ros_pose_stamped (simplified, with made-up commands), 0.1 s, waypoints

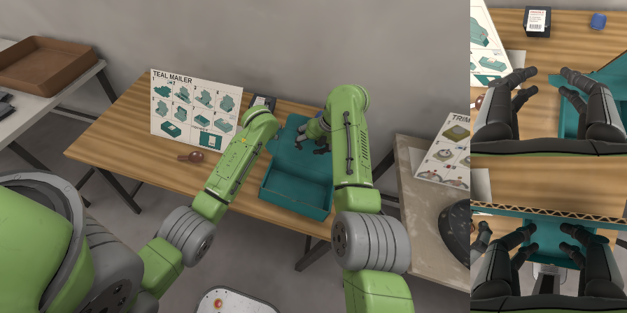R 640 -66 1007, 26 13 -96, 6 -99 -12, 36, tips 19 -26 147, 18 26 147, -18 26 147, -18 -26 147. L 665 99 1004, 66 4 -75, 3 -100 -3, 35, tips 19 26 146, 18 -26 146, -18 -26 146, -18 26 147. Base. Camera 104 22 1587, 57 19 -80, 31 -95 0
right_pose: {position: {x: 0.6405, y: -0.0657, z: 1.0073}, orientation: {x: -0.989, y: -0.021, z: -0.132, w: 0.064}}
right_gripper: {position: 0.0360}
right_thumb: {thumb_x: 0.0189, thumb_y: -0.0261, thumb_z: 0.1472}
right_index: {index_x: 0.0184, index_y: 0.0260, index_z: 0.1465}
right_middle: {middle_x: -0.0184, middle_y: 0.0261, middle_z: 0.1466}
right_ring: {ring_x: -0.0184, ring_y: -0.0258, ring_z: 0.1468}
left_pose: {position: {x: 0.6650, y: 0.0993, z: 1.0037}, orientation: {x: -0.934, y: -0.006, z: -0.356, w: 0.021}}
left_gripper: {position: 0.0352}
left_thumb: {thumb_x: 0.0186, thumb_y: 0.0256, thumb_z: 0.1464}
left_index: {index_x: 0.0184, index_y: -0.0256, index_z: 0.1463}
left_middle: {middle_x: -0.0184, middle_y: -0.0258, middle_z: 0.1464}
left_ring: {ring_x: -0.0184, ring_y: 0.0262, ring_z: 0.1466}
base: {forward: 0.0000, left: 0.0000, turn_left: 0.000}

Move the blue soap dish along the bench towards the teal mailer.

right_pose: {position: {x: 0.6413, y: -0.0651, z: 1.0076}, orientation: {x: -0.989, y: -0.025, z: -0.132, w: 0.064}}
right_gripper: {position: 0.0358}
right_index: {index_x: 0.0184, index_y: 0.0255, index_z: 0.1465}
right_middle: {middle_x: -0.0184, middle_y: 0.0259, middle_z: 0.1462}
right_ring: {ring_x: -0.0184, ring_y: -0.0263, ring_z: 0.1469}
left_pose: {position: {x: 0.6654, y: 0.1000, z: 1.0034}, orientation: {x: -0.934, y: -0.007, z: -0.355, w: 0.019}}
left_gripper: {position: 0.0355}
left_thumb: {thumb_x: 0.0185, thumb_y: 0.0255, thumb_z: 0.1465}
left_index: {index_x: 0.0184, index_y: -0.0259, index_z: 0.1462}
left_middle: {middle_x: -0.0184, middle_y: -0.0260, middle_z: 0.1463}
left_ring: {ring_x: -0.0184, ring_y: 0.0255, ring_z: 0.1467}
base: {forward: 0.0047, left: 0.0027, turn_left: 0.001}
